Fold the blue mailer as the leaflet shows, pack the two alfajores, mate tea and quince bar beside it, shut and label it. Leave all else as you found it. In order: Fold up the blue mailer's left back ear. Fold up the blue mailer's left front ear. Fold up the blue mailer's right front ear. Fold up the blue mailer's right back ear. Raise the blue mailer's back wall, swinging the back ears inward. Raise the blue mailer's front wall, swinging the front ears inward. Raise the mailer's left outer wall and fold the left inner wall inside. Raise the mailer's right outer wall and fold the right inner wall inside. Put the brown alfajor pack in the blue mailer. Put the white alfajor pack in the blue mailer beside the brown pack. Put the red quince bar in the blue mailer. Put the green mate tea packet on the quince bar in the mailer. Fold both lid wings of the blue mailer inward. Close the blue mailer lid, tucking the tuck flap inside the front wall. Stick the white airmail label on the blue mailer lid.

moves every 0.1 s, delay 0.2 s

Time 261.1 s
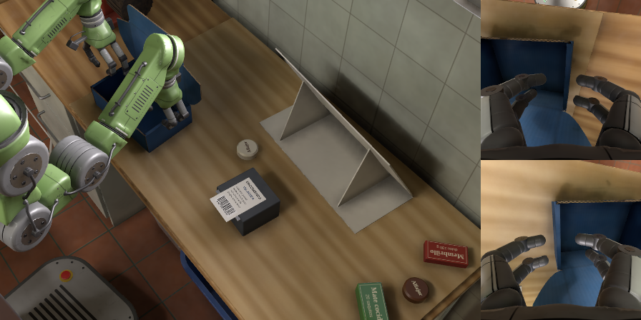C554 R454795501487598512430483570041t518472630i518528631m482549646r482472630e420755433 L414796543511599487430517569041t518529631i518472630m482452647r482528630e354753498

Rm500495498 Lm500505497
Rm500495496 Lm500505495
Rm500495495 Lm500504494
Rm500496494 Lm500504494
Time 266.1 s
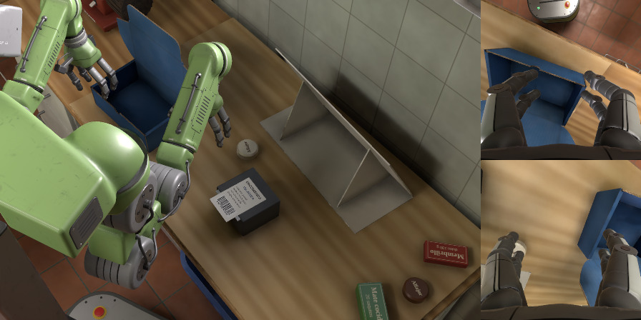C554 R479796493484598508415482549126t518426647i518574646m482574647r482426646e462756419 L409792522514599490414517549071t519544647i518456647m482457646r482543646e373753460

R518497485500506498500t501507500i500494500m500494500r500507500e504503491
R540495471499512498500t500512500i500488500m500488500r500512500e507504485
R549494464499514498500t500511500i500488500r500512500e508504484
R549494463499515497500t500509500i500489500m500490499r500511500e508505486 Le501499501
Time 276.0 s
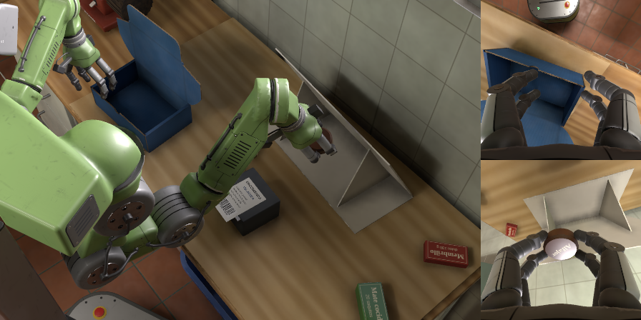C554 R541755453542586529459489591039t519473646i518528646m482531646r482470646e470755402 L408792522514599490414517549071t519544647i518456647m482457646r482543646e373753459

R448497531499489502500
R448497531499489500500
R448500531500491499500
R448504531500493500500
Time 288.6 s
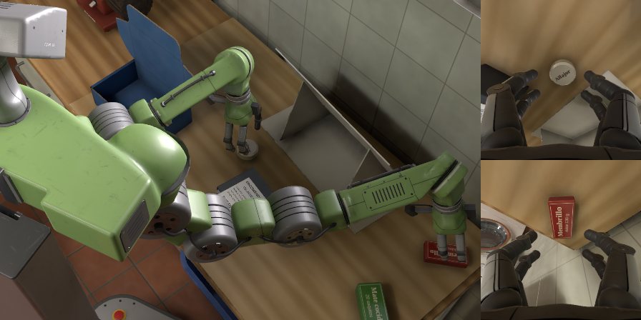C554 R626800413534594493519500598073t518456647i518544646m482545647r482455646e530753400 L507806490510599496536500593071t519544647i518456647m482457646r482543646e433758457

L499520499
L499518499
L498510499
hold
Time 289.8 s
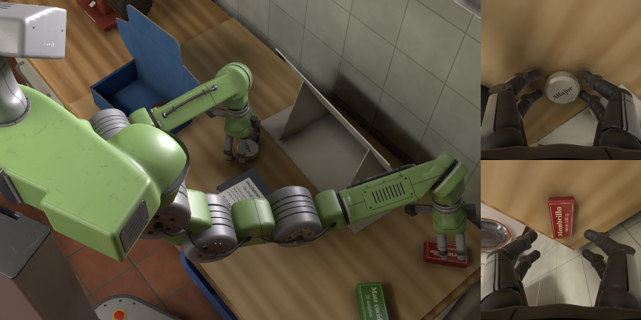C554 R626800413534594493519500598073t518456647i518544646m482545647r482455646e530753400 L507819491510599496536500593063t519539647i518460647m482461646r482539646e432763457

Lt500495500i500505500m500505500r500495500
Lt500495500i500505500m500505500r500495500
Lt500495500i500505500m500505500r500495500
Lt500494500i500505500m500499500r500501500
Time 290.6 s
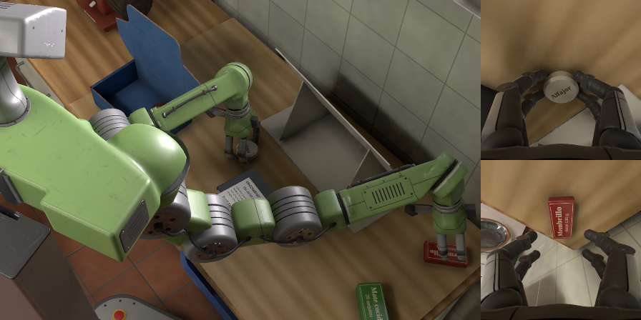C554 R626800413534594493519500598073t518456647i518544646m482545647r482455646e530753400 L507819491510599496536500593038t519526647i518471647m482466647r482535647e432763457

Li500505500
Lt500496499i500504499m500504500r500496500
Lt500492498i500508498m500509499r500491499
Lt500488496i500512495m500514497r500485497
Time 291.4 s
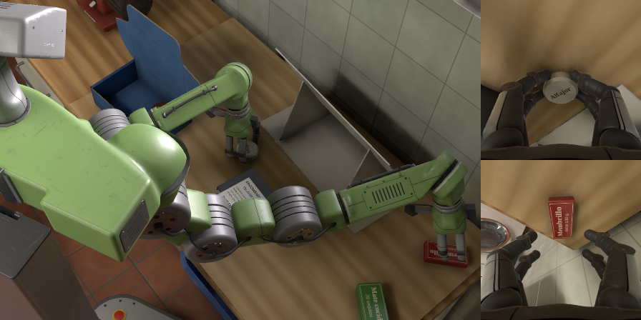C554 R626800413534594493519500598073t518456647i518544646m482545647r482455646e530753400 L507819491510599496536500593027t519521646i518477646m482467646r482532646e432763457

hold
hold
hold
L498498499
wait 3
L499484499
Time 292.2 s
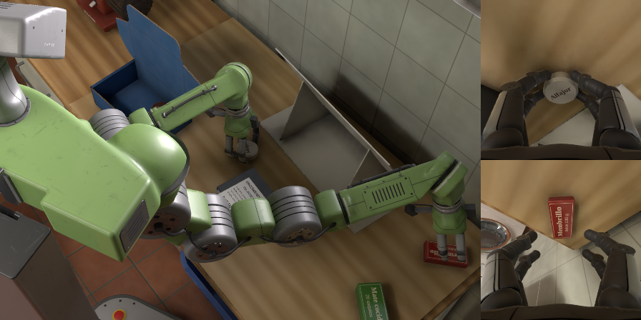C554 R626800413534594493519500598073t518456647i518544646m482545647r482455646e530753400 L507818491510599496536500593028t519521646i518477646m482467646r482533646e432763457

L497470499
L487465498500495500500m500510498r500490498
L474470497500489500500t499493498i500510497m500512498r500489498
R498498499 L461472495500483500500t499492498i500511497m500513498r500488498
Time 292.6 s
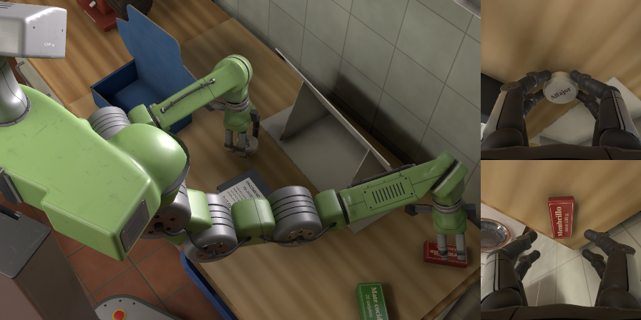C554 R626800413534594493519500598073t518456647i518544646m482545647r482455646e530753400 L506811490510599496535500594028t519521646i518477646m482467646r482533646e432761457

L450475494499478501500i500512496m500514497r500487497
L445476494499476501500
L445478496499476501500t500492497
L447483502499476501500i500511497
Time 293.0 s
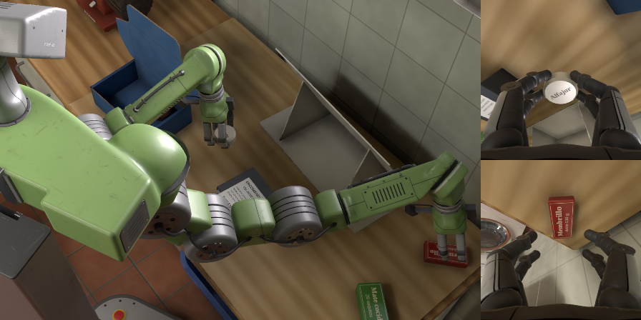C554 R626800413534594493519500598073t518456647i518544646m482545647r482455646e530753400 L489799489512599500509499600027t518521647i518478646m482467646r482532646e421762453

L447488509499475501500
L448495519499475501500
L449501527499475501500
L450505531499475501500
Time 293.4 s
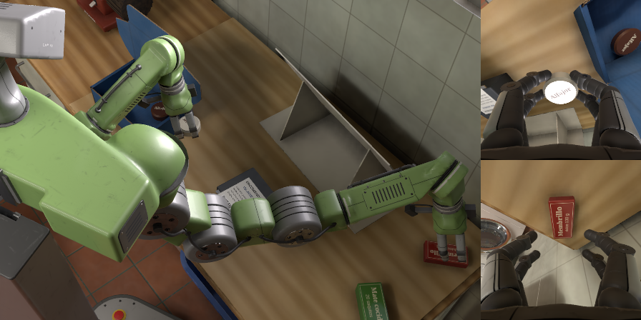C554 R626800413534594493519500598073t518456647i518544646m482545647r482455646e530753400 L467792491512599503473500596027t519521646i518478646m482467646r482532646e404761447

L451506531500476501500
L455509528500477501500
L461512524500480501500
L475522515500487501500t500494498i500509498m500512498r500489498
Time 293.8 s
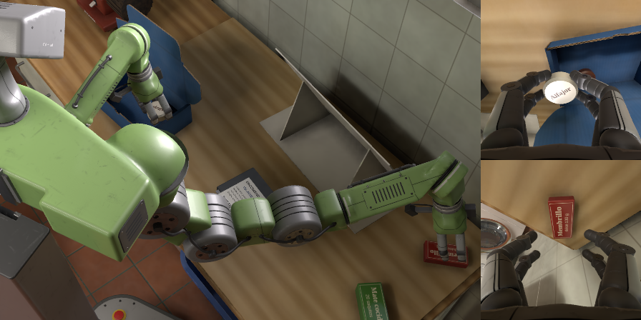C554 R626800413534594493519500598073t518456647i518544646m482545647r482455646e530753400 L445795505510599506438501578027t519521646i518478646m482467646r482532646e393762446

L488532506t500493498i500511497m500513497r500488498
L496537502t500492498m500514497
L498537500r500487497
L498527499
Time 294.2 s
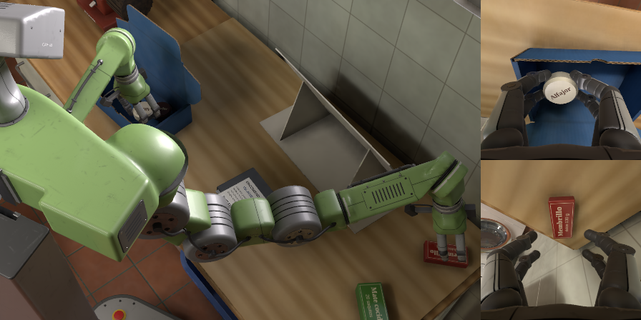C554 R626800413534594493519500598073t518456647i518544646m482545647r482455646e530753400 L438805509508599507429501571027t519521646i518478646m482467646r482532646e391766445

L499516499
L499510499t499494498i500509498m500512498r500489498
L499509499t499495498i500507498m500510498r500491498
L499506499m500509498
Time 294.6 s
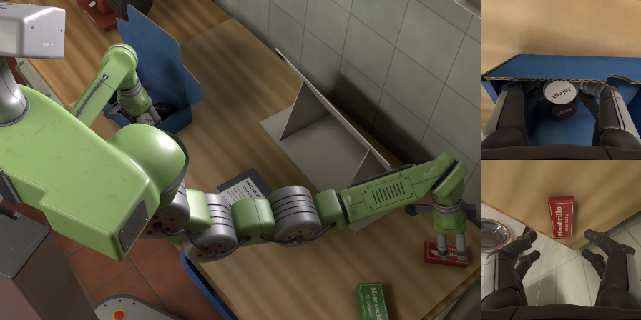C554 R626800413534594493519500598073t518456647i518544646m482545647r482455646e530753400 L438816510508599507430500571027t519521646i518478646m482467646r482532646e390772444

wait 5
L499500500
hold
hold
R499508500 Lt500496499i500505499m500508499r500494499
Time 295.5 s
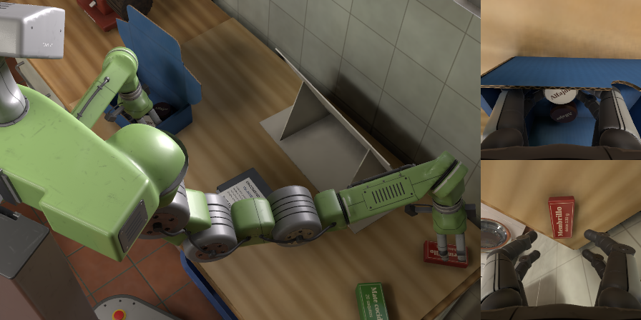C554 R626800413534594493519500598073t518456647i518544646m482545647r482455646e530753400 L438818510508599507430500571028t518521646i518477646m482467646r482532646e390773443

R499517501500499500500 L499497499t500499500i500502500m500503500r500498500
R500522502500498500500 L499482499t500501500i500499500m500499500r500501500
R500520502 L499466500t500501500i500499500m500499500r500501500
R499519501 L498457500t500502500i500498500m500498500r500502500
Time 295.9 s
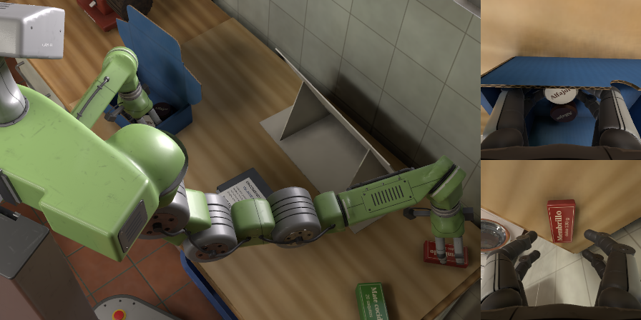C554 R626806413533594493518500598073t518456647i518544646m482545647r482455646e530755400 L438815509508599507430500571030t519522647i518477647m482466646r482533646e390772444

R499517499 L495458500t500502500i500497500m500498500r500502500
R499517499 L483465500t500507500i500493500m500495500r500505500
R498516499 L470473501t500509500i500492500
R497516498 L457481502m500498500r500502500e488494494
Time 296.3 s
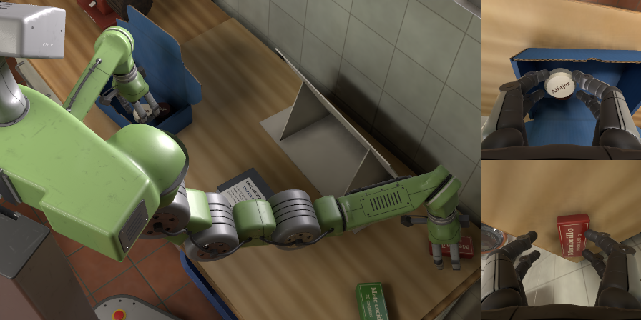C554 R627813414534594494518500598073t518456647i518545646m482545647r482455646e530756400 L437800510508599508430500571034t519524647i518474647m482464646r482535646e391765445

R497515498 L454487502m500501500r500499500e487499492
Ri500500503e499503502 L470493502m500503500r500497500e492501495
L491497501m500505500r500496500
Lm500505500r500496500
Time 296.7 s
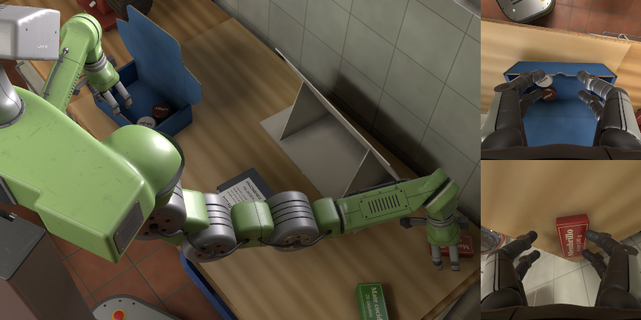C554 R627814414535594496518497598073t518456647i518545645m482545647r482455646e530757399 L418792510509599508430501571050t519533647i518467647m482462646r482537646e385762442

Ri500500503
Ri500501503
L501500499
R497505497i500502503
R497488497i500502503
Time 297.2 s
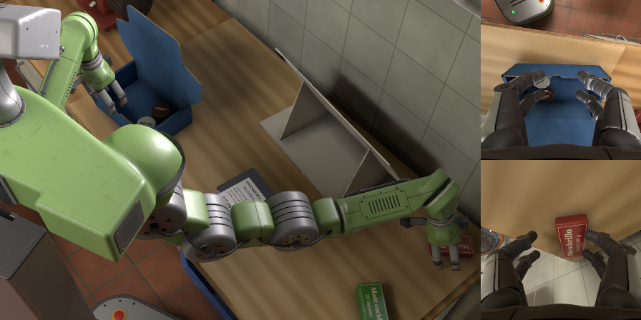C554 R627814414535594497517497598072t518456647i518544645m482545647r482455646e530757399 L418792510508599507430501571050t519533647i518467647m482466647r482534646e385762442

R498472498
R499459500i500499500
R497466500i500499499
R496482500i500499498
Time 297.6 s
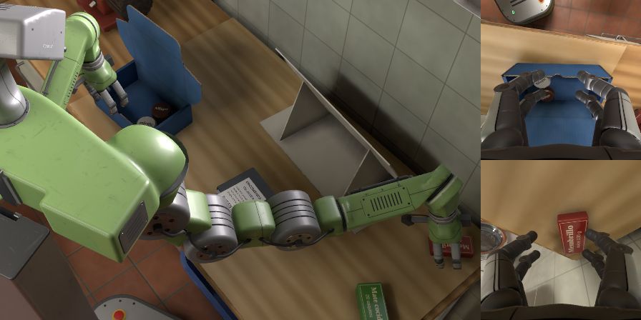C554 R627807413534594494518500598074t518456647i518546648m482545647r482455646e530754400 L419792511507599507430500571050t519533647i518467647m482466647r482534646e385762442

hold
hold
hold
R500499500
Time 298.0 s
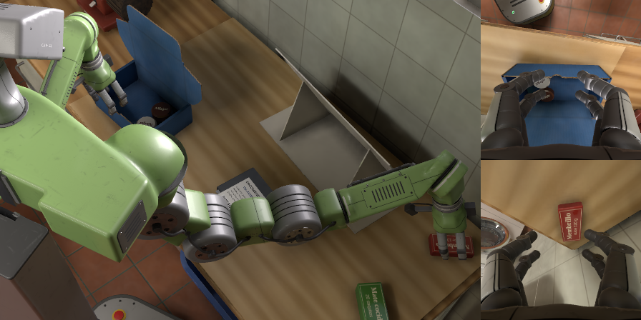C554 R626800414534594494518500598073t518456647i518544647m482545647r482455646e530752400 L418792510508599507430500571050t519533647i518467647m482466647r482534646e385762442

R500500500500499499500
R502507504500497499500
R506516509500494500500
R509520512500493500500
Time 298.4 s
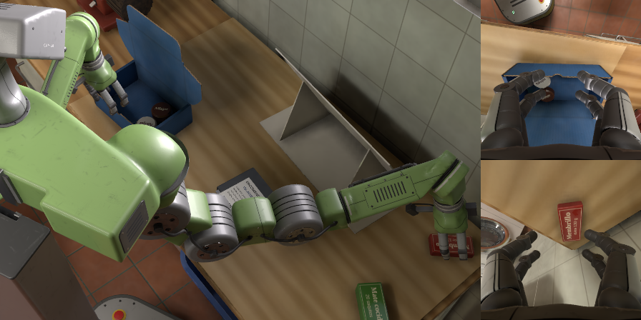C554 R627801414534594494517500599073t518456647i518545646m482545647r482455646e531752400 L419792510508599507430500571050t519533647i518467647m482466647r482534646e385762442

R509521512500493500500
R505520508
R500518502
R498516499501500499500
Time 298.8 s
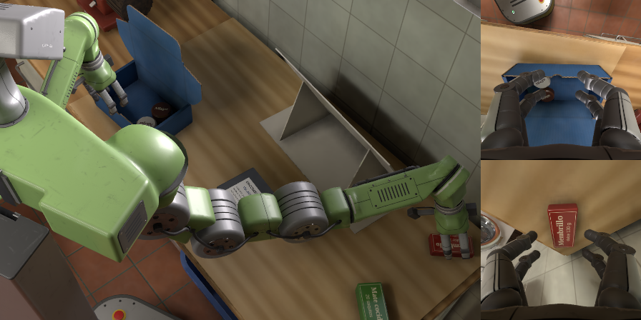C554 R630809418534594497508501600073t518456647i518545646m482545647r482455646e534751402 L419792510508599507430500571050t519533647i518467647m482466647r482534646e385762442

R498515499
R499509499
hold
hold
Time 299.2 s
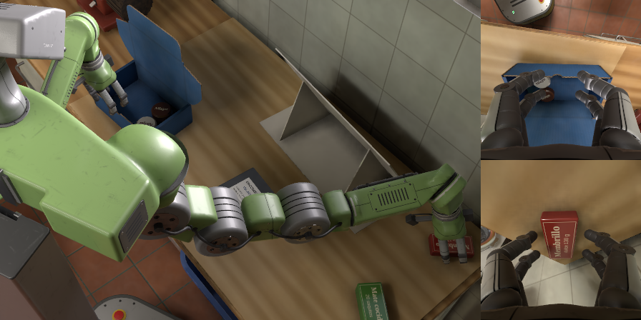C554 R631817419534594498507500600073t518456647i518545646m482545647r482455646e534753402 L419792510508599507430500571050t519533647i518467647m482466647r482534646e385762442

R498499500
hold
hold
R498498499
R498497499
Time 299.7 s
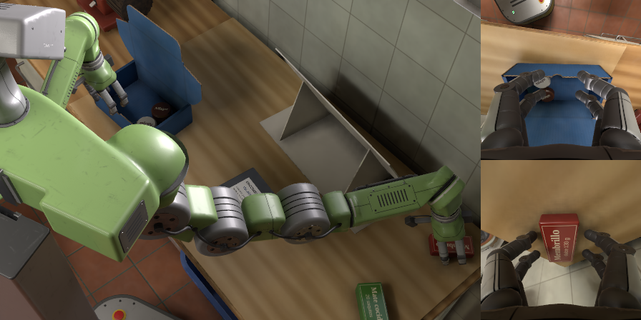C554 R631818419534594498507500600073t518456647i518545646m482545647r482455646e534754402 L419792510508599507430500571050t519533647i518467647m482466647r482534646e385762442

hold
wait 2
Rt500505500i500495500m500495500r500505500
hold
Rt500505500i500495500m500495500r500505500
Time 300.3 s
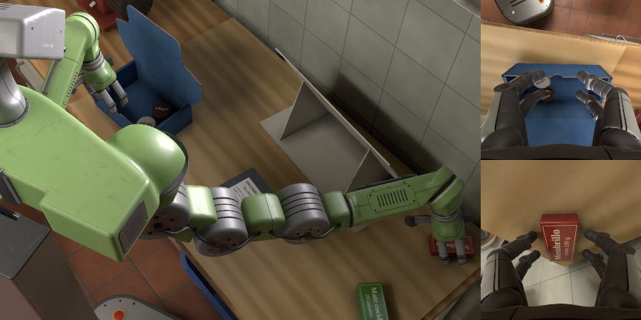C554 R631817419534594498507500600073t518456647i518545646m482545647r482455646e534754402 L419792510508599507430500571050t519533647i518467647m482466647r482534646e385762442

Rt500505500i500495500m500495500r500505500
Rt500505500i500495500m500495500r500505500
Rt500505500i500495500m500495500r500505500
Rt500505500i500495500m500495500r500505500
Rt500505500i500495500m500495500r500505500
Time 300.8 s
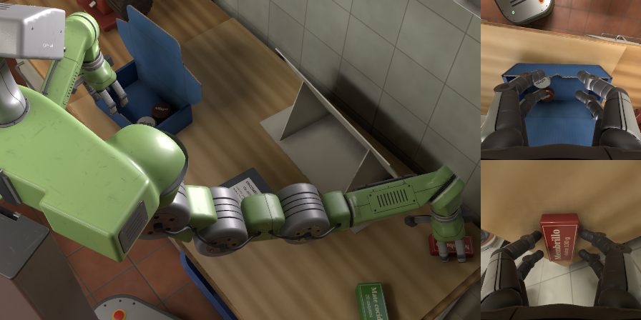C554 R631817419534594498507500600058t518464647i518538646m482538647r482462647e534754402 L419792510508599507430500571050t519533647i518467647m482466647r482534646e385762442

Rt500506500i500495500m500495500r500505500
Rt500500499i500495500m500495500r500505500
Ri500501500m500495500r500505500
Rt500503500i500499500m500498500r500501500
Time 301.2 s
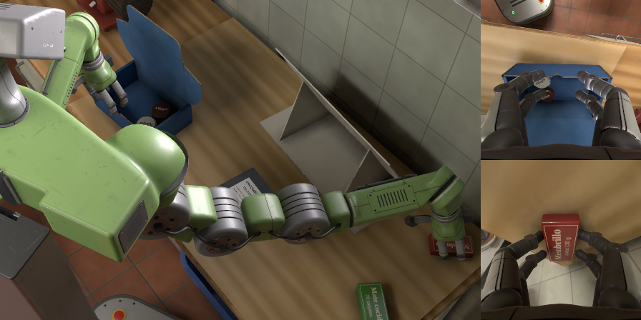C554 R631817419534594498507500600048t518469647i518533647m482532647r482468647e534754402 L419792510508599507430500571050t519533647i518467647m482466647r482534646e385762442

Rt500508499i500493499m500494499r500507499
Rt500511498i500487497m500488497r500512497
Rt500511497i500485496m500485496r500515496
hold
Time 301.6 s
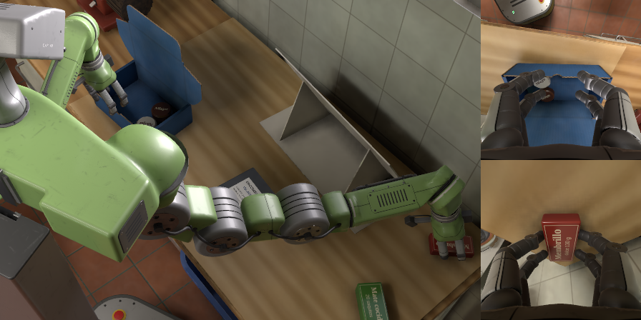C554 R631817419534594498507500600045t518471646i518532646m482530646r482471646e534754402 L419792510508599507430500571050t519533647i518467647m482466647r482534646e385762442

Rr500513497
Rr500512497
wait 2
R499484499
R497470499500499500500
R487466499500495500500i500485497m500492499r500507499
R473471499500491500500
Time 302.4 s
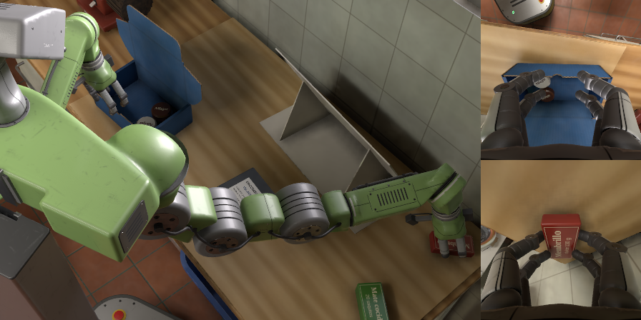C554 R631813419535594498507500600045t518470646i518531646m482526646r482474645e534753402 L419792510508599507430500571050t519533647i518467647m482466647r482534646e385762442

R459475498500486500500e468521492
R449479498500482500500e462524490
R444482498500479501500e460522489
R444483498499479501500
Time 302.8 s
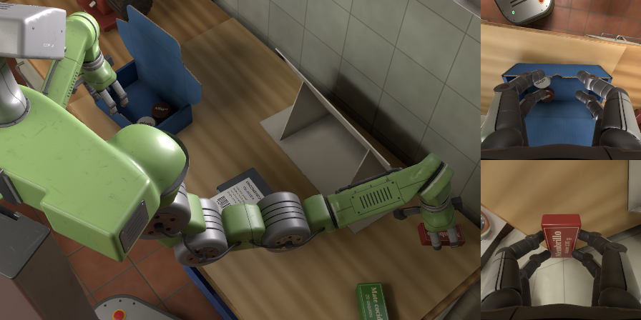C554 R615801419535593505487500599045t518470646i518531646m482526646r482474646e520761398 L419792510508599507430500571050t519533647i518467647m482466647r482534646e385762442

R444483498499479501500
R444483500500479501500
R446486506500478501500
R449489515500478501500
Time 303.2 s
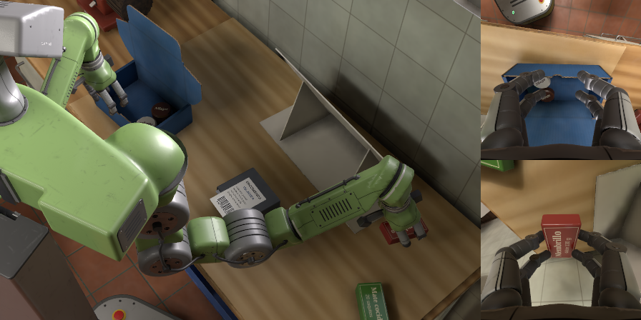C554 R595795418533593513462501592045t518470646i518531646m482526646r482474646e507766395 L419792510508599507430500571050t519533647i518467647m482466647r482534646e385762442

R453494527500478502500
R459498532500480502500
R475499523500487501500
R490499509
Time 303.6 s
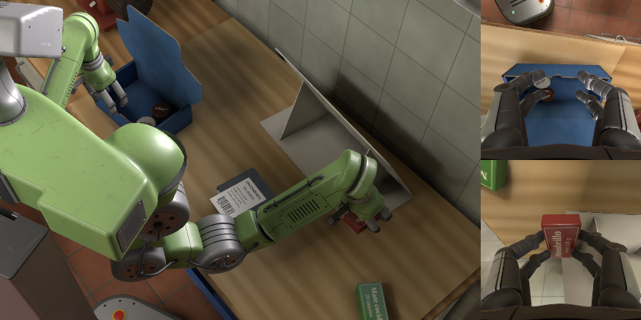C554 R574791427527594522435501576045t518470646i518531646m482526646r482475646e493768393 L419792510508599507430500571050t519533647i518467647m482466647r482534646e385762442

hold
hold
L499499499
hold
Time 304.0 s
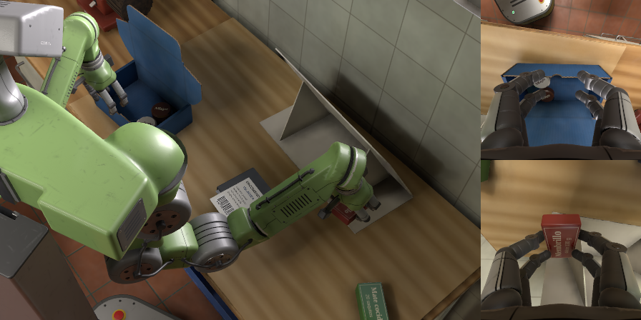C554 R570791431525594524429500571045t518470646i518531646m482526646r482475646e490768393 L419792510508599507430500571050t519533647i518467647m482466647r482534646e385762442

R499500500
hold
hold
hold
B498503500
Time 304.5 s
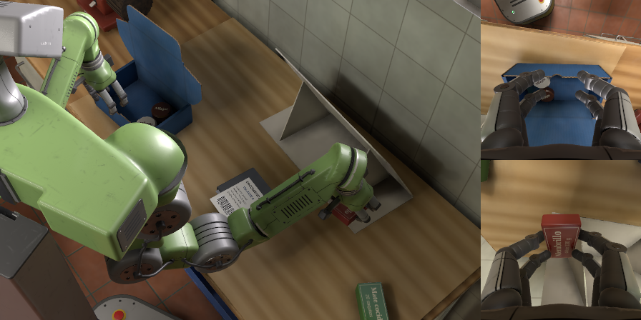C554 R570791431524594524429500571045t518470646i518531646m482526646r482475646e490768393 L419792510508599507430500571050t519533647i518467647m482466647r482534646e385762442

B490511500
R498498499 B479524499
B470534499
B466540499
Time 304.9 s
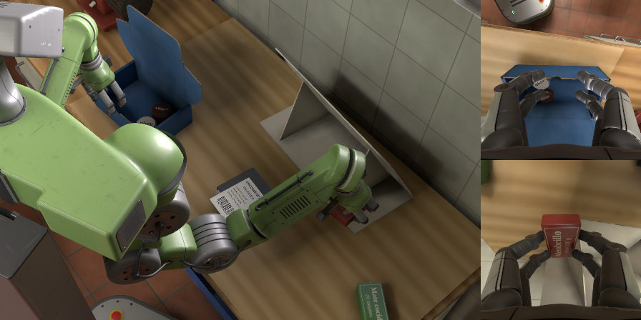C554 R568793430524594524429500571045t518470646i518531646m482526646r482475646e488768393 L417792510507600507430500571050t519533647i518467647m482466647r482534646e383762441

B465540500
B470535500
B478525500
B489512500
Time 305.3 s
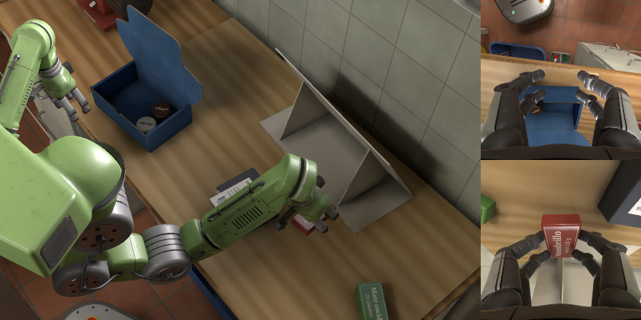C554 R544790423525594524430501571045t518470646i518531646m482526646r482475646e467768387 L392792503508599507430501571050t519533647i518467647m482466647r482534646e362762435

hold
hold
hold
hold
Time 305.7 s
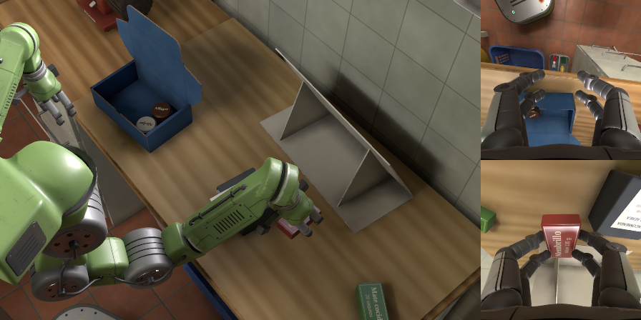C554 R539791422525594524430500571045t518470646i518531646m482526646r482475646e459768385 L387792502508599507430500571050t519533647i518467647m482466647r482534646e354762434

hold
hold
hold
Rt500511497m500492498r500506499
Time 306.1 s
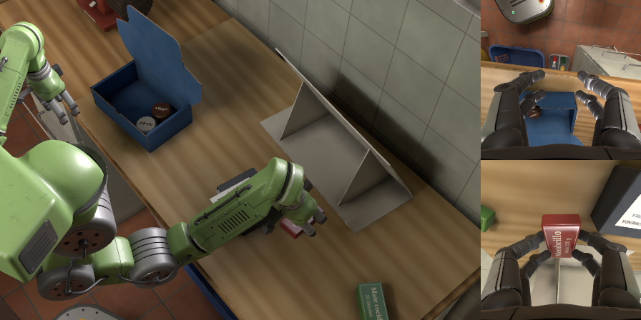C554 R539791422525594524430500571045t518470646i518531646m482526646r482475646e459768385 L388792502508599507430500571050t519533647i518467647m482466647r482534646e354762433

hold
hold
R492487510
R482470525
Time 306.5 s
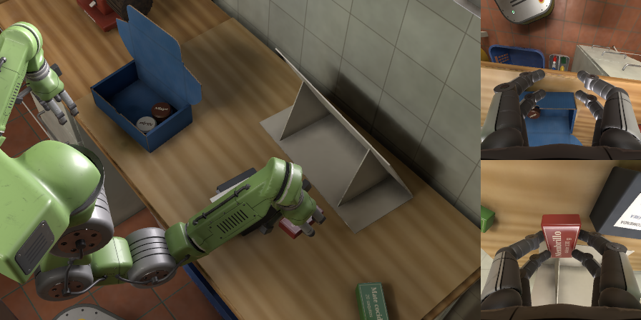C554 R540792423524594524430500571045t518471646i518531646m482526646r482475646e459768385 L388792502508599507430500571050t519533647i518467647m482466647r482534646e354762434

R476460535503500496500
R475460537506500491500
R476460537509500488500
R476461536512499487500
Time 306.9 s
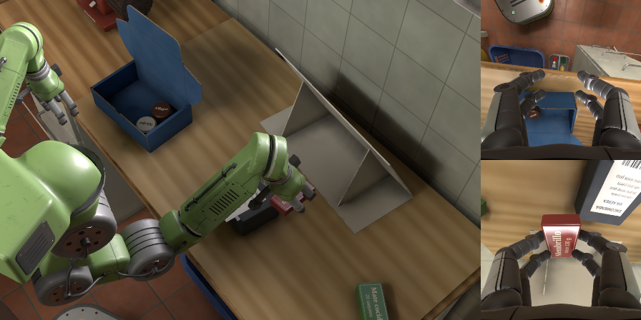C554 R533779434529592527430501571045t518471646i518531646m482526646r482475646e458764387 L388792502508599507430500571050t519533647i518467647m482466647r482534646e354762433

R477461535514499488500
R477461535514499489500
R477461536515499489500
R476461536515499490500
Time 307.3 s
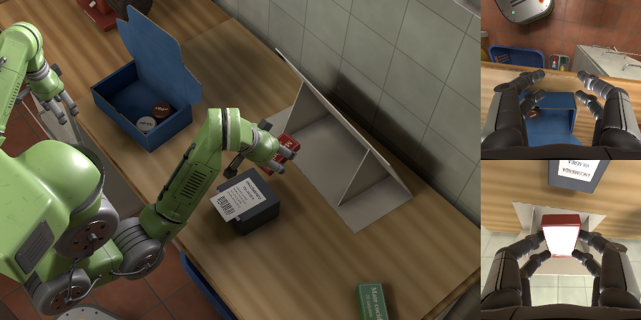C554 R522760452546577543430502571045t518471646i518531646m482526646r482475646e451766389 L388792502508599507430500571050t519533647i518467647m482466647r482534646e354762434

R477461536514499494500
R477461536512498497500
R476463536509498500500e506488525
R473464535506498502500
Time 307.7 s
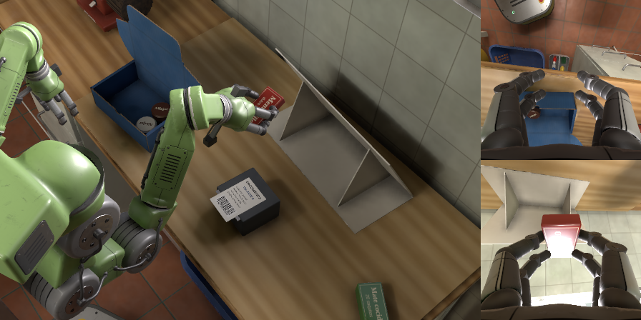C554 R514746466553564557429496570045t518471646i518531646m482526646r482475646e450766392 L388792502508599507430500571050t519533647i518467647m482466647r482534646e354762434

R468471534504498504500
R461478533503497506500
R454486531504497506500
R450493528504497506500e487496517
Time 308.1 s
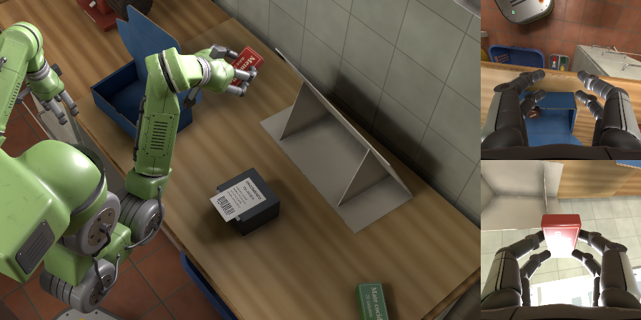C554 R502732482549561563428488568045t518471646i518531646m482526646r482475646e451759403 L388792502508599507430500571050t519533647i518467647m482466647r482534646e354762433

R449498526503497507500e486499517
R449499526503497507500e485496515
R449499526503498507500e483494513
R448499526503498507500e483494514
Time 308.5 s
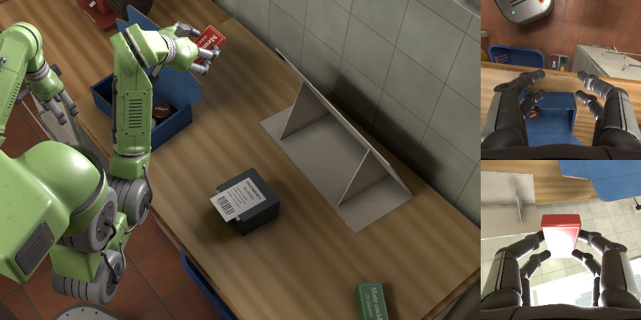C554 R480730495540562567427478565045t518471646i518531646m482526646r482475646e446755411 L388792502508599507430500571050t519533647i518467647m482466647r482534646e354762433

R449499526502497507500
R450501526501497507500
R456511524501498506500
R465525521501498504500
